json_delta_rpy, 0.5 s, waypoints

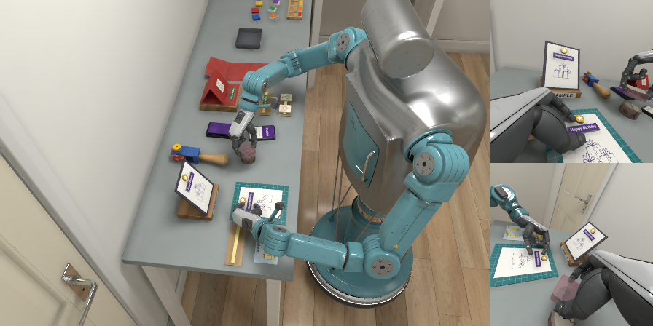R 453 -163 86, -11 27 -96, 92 39 0, 27, tips 15 17 124, 15 72 125, 6 45 63. L 494 10 16, -31 -75 -58, -93 38 0, 15, tips 16 -25 124, 16 -66 125, 7 -44 66. Base. Camera 632 724 1157, -12 -61 -78, -97 25 -5

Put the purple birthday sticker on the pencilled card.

{"right": {"position": {"x": 0.0, "y": 0.0, "z": 0.2}, "grip": 0.12, "thumb": {"thumb_x": 0.9, "thumb_y": 16.9, "thumb_z": -3.0}, "index": {"index_x": 2.4, "index_y": -16.4, "index_z": -3.7}, "middle": {"middle_x": 0.0, "middle_y": 0.1, "middle_z": 0.0}}, "left": {"position": {"x": 4.2, "y": 9.0, "z": 6.5}, "grip": 0.17, "thumb": {"thumb_x": -1.4, "thumb_y": 1.6, "thumb_z": 0.0}, "index": {"index_x": -0.8, "index_y": -0.9, "index_z": 0.6}, "middle": {"middle_x": 0.0, "middle_y": 0.6, "middle_z": 7.4}}, "base": {"forward": 0.0, "left": 0.2, "turn_left": 0.0}}
